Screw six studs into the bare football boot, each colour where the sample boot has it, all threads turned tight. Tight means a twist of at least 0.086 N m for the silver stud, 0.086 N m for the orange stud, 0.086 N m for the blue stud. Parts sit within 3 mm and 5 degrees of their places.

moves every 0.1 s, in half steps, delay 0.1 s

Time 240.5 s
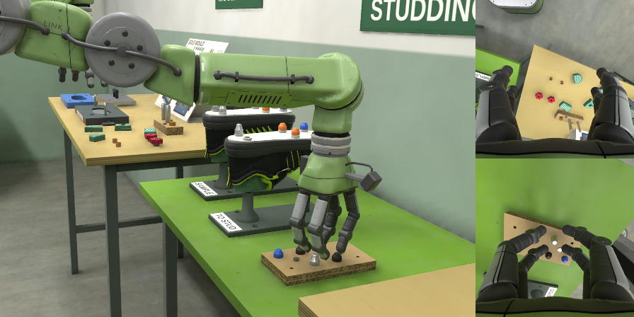C515 R537589451499600500430500429024t518480647i518520646m482519646r482481647e462513437 L402541598500600500431500572126t518574647i518426647m482426647r482574647e371506533

hold
hold
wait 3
R497498500
R496498501
hold
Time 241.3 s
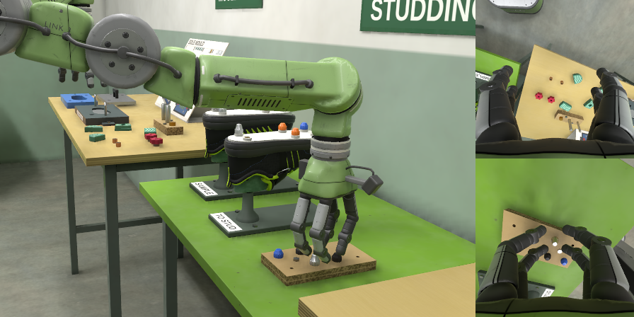C515 R536589452500600500431500428024t518480647i518520646m482519646r482481647e462513437 L402541598500600500431500572126t518574647i518426647m482426647r482574647e371506533

hold
hold
R499502499
R499506499
R499510499
R500512500
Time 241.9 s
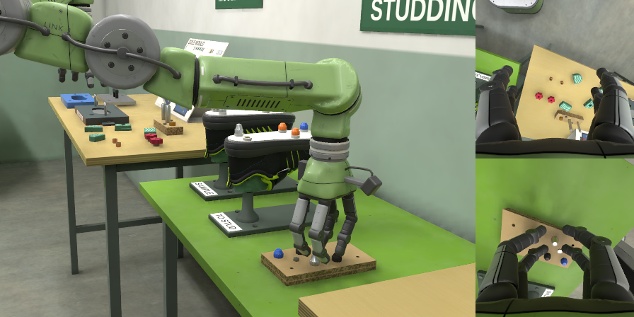C515 R536590452500600500431500428024t518480647i518520646m482519646r482481647e462513437 L402541598500600500431500572126t518574647i518426647m482426647r482574647e371506533

R500514500
R499514499
R500510497
R500508497
R499504499
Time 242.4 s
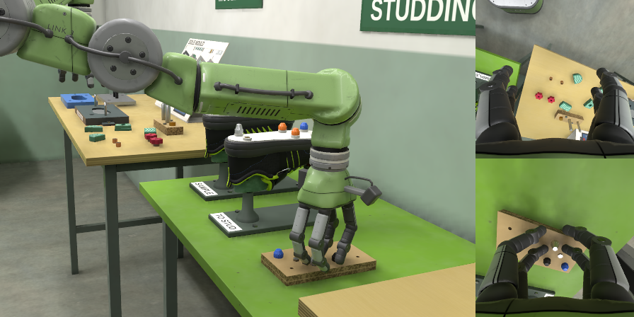C515 R537594452500600500431500428024t518480647i518520646m482519646r482481647e463514437 L402541598500600500431500572126t518574647i518426647m482426647r482574647e371506533

hold
hold
Rt500503500i500498500m500498500r500503500
Rt500505500i500495500m500495500r500506500
Rt500505500
Rt500505500i500495500m500495500r500506500
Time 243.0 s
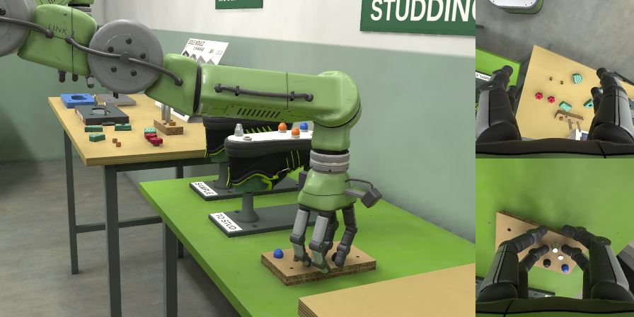C515 R537594452500600500431500428018t518483647i518517646m482517646r482484647e463515437 L402541598500600500431500572126t518574647i518426647m482426647r482574647e371506533

Rt500505500i500495500m500495500r500506500
Rt500505500i500495500m500500499r500501499
Rt500505500i500495500m500501500
Rt500505500i500495500
Rt500505500i500495500
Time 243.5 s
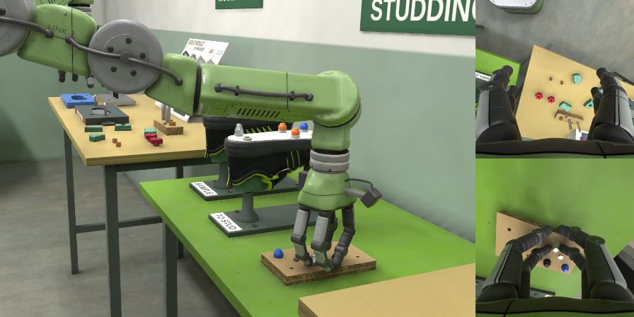C515 R537594452500600500431500428004t518491647i518510647m482516647r482486647e463515437 L402541598500600500431500572126t518574647i518426647m482426647r482574647e371506533

Rt500504500i500495500
Rt500501499i500498499m500497499r500502499
Rt500504497i500494496m500492497r500507497
Rt500504498i500494497r500506498
Rt500503499i500496498m500495498r500504499
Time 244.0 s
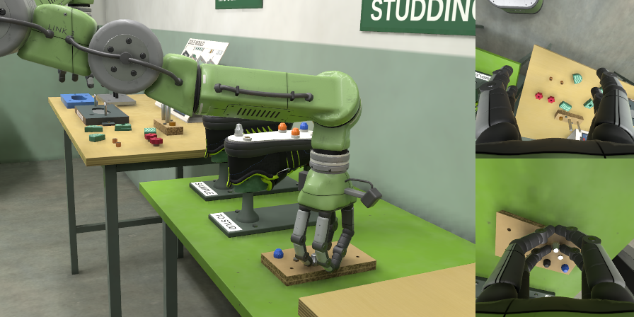C515 R537594452500600500431500428000t518494646i518507646m482515646r482487646e463515437 L402541598500600500431500572126t518574647i518426647m482426647r482574647e371506533

Rt500502499i500497499r500504499
hold
R499496499m500496499
R499486499
R499470499
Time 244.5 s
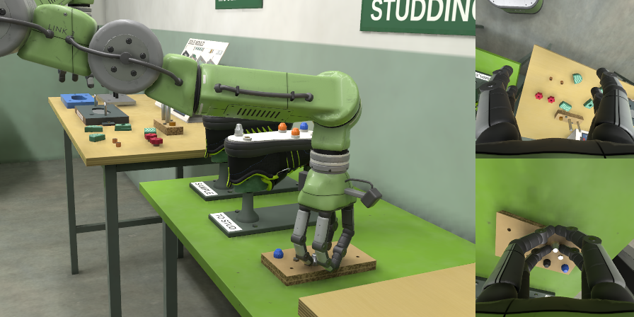C515 R537594452500600500431500428000t518494646i518507646m482514646r482487646e462514437 L402541598500600500431500572126t518574647i518426647m482426647r482574647e371506533

R499444501500496500500
R499420501500490500500
R499400507499474501500
R499390513499458501500
R494386523500442500500
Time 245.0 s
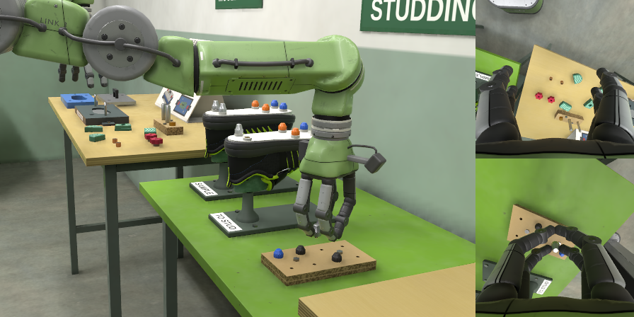C515 R537576453500600500440500420000t518494646i518507646m482514646r482487646e461506437 L402541598500600500431500572126t518574647i518426647m482426647r482574647e371506533

R488390534500434500500e500454511
R480396548499430501500e498468518
R471404562500428503500e498478524
R459424580500426503500e496494530 Le501498501
R451442596500428503500e493498535 Le501496501
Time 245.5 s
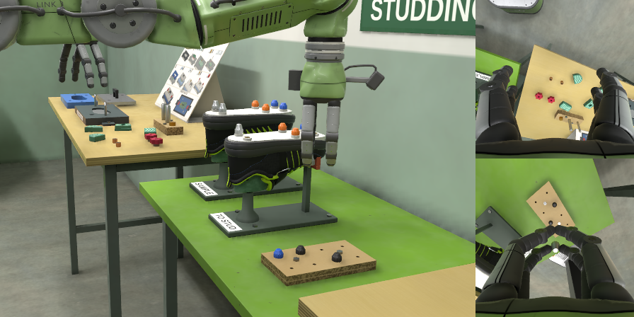C515 R532550464501600500495500400000t518494646i518507646m482514646r482487646e459499442 L402541598500600500431500572126t518574647i518426647m482426647r482574647e371506533

R444466606500428500500
R441482609501428501500
R436496609501428501500
R436498606501430501500
R440504596501432501500
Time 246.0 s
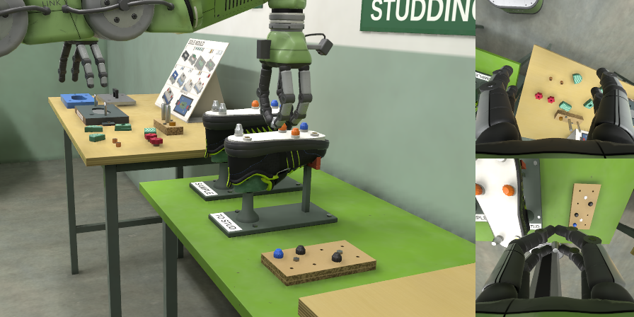C515 R518543492500600500556499417000t518494646i518507646m482514646r482487646e454497451 L402541598500600500431500572126t518574647i518426647m482426647r482574647e371505533

R449508582501438501500
R464514555501452501500
R480518528500470500500
R493512510501486499500
hold
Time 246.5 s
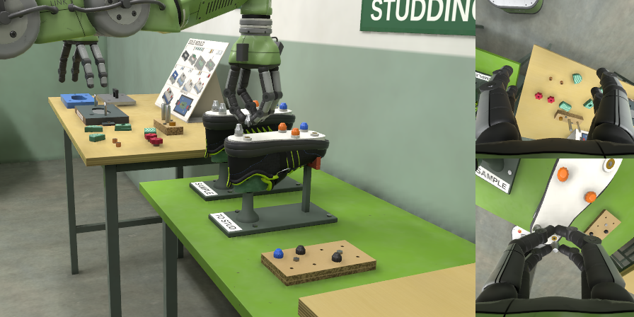C515 R508547507500600499585499447000t518494646i518507646m482514646r482487646e452498456 L402541598500600500431500572126t518574647i518426647m482426647r482574647e371505533

hold
R499498496
hold
hold
hold
hold
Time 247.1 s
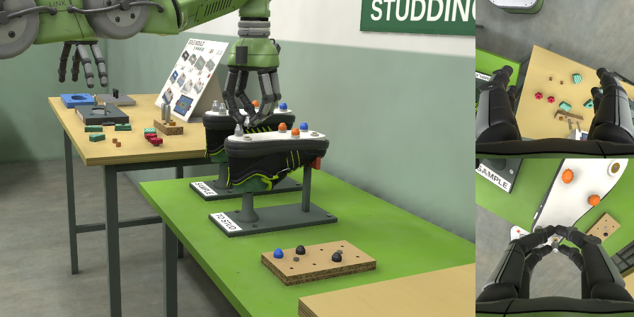C515 R508547507500600500585499448000t518494646i518507646m482514646r482487646e452498456 L402541598500600500431500572126t518574647i518426647m482426647r482574647e371505533

hold
R499500496
hold
R500498497
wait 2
R499502496501500501500
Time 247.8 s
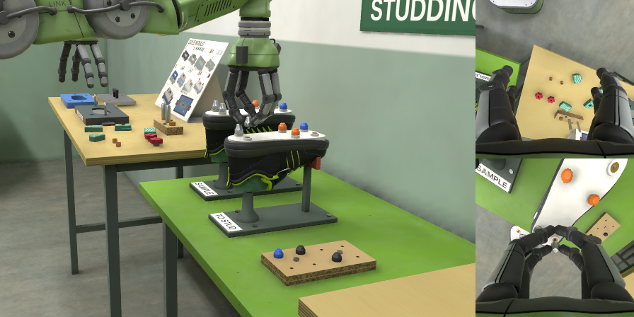C515 R508547507500600500585499448000t518494646i518507646m482514646r482487646e452498455 L402541598500600500431500572126t518574647i518426647m482426647r482574647e371505533

R497506494
R497510494
R497512494
R497514494
R499512496
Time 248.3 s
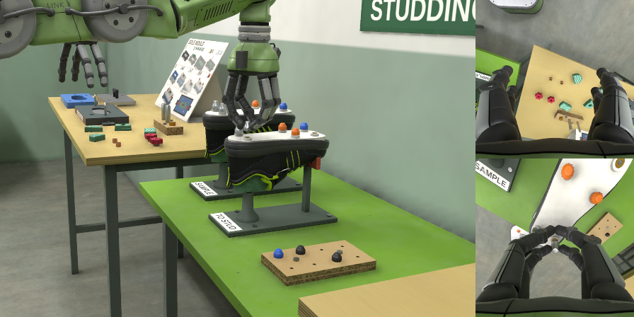C515 R508550506500600500585500448000t518494646i518507646m482514646r482487646e452499455 L402541598500600500431500572126t518574647i518426647m482426647r482574647e371505533

R497510497
R499508499
hold
hold
hold
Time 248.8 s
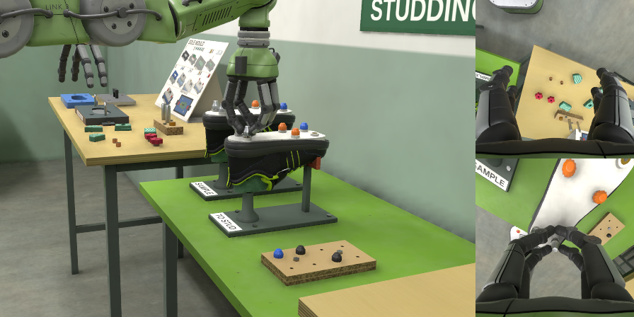C515 R508551506500600500585500448000t518494646i518507646m482514646r482487646e451500454 L402541598500600500431500572126t518574647i518426647m482426647r482574647e371505533

R503502497500522500500
R507502496500550500500
R509500492500584500500
R509500489500606500500
R509502486500618500500
